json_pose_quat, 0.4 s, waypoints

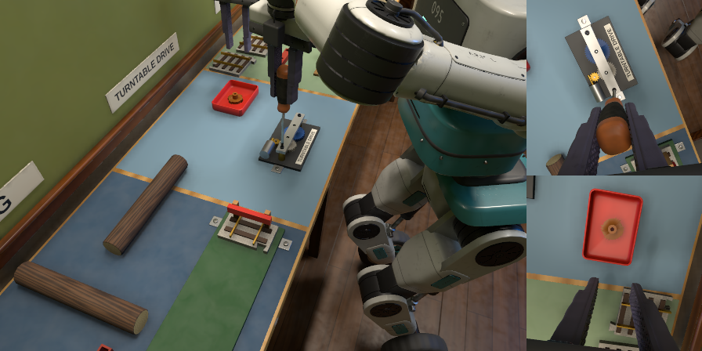R 498 -320 929, 0 0 -100, 92 -39 0, 40. L 399 -14 991, 0 0 -100, -77 64 0, 29. Base. Camera 450 640 1455, -1 -68 -73, -100 3 -2
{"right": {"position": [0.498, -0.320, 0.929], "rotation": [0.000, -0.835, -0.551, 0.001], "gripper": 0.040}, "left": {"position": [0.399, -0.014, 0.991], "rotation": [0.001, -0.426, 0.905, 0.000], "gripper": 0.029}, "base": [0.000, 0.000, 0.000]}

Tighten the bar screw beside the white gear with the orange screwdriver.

{"right": {"position": [0.499, -0.320, 0.929], "rotation": [0.002, -0.835, -0.550, -0.001]}, "left": {"position": [0.400, -0.013, 0.987], "rotation": [0.000, 0.028, 1.000, 0.000], "gripper": 0.000}, "base": [0.000, 0.000, 0.001]}
